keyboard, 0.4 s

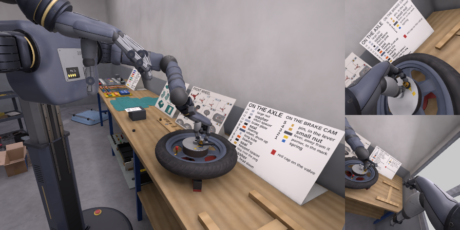R -109 64 381, 25 97 7, 93 -26 27, 96, tips 15 -11 124, 21 103 125, 4 105 126, -13 105 122, -28 103 103. L 134 372 724, 0 100 0, -97 0 -25, 0, tips 6 -37 124, 24 -55 126, 7 -44 69, -10 -41 62, -22 -41 55. Base. Camera 523, 1 34 94, 100 -2 0

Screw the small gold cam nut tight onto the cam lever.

L> z7 thumb 5 8 0 index -5 -7 0
